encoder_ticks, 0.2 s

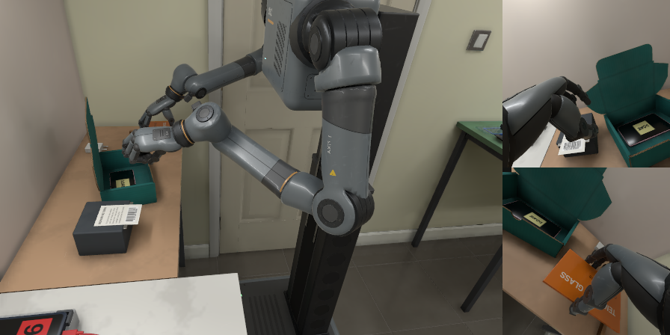R joints -21 54 -16 119 23 -44 31, 438 -343 83, 0 0 -100, 100 10 0, 84, tips 17 -2 124, 28 98 125, 6 98 125, -17 97 121. L joints -6 27 -53 122 -40 -58 87, 458 24 192, 42 -31 -85, -90 -22 -37, 26, tips 17 -17 123, 26 -75 125, 6 -44 75, -13 -40 67. Torso joints 830. Base. Camera 328 766 626, -18 -83 -53, -98 17 6
1808,2662,1865,3405,2308,1543,2398,84,17,-2,124,28,98,125,6,98,125,-17,97,121,1981,2351,1449,3435,1587,1389,3033,26,17,-17,123,26,-75,125,6,-44,75,-13,-40,67,830,0,0,2048

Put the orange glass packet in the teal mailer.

1842,2656,1832,3460,2291,1483,2405,69,17,8,125,28,94,126,6,96,125,-17,95,121,1982,2351,1450,3434,1589,1388,3032,26,17,-17,123,27,-75,125,6,-43,75,-13,-40,67,830,0,0,2048
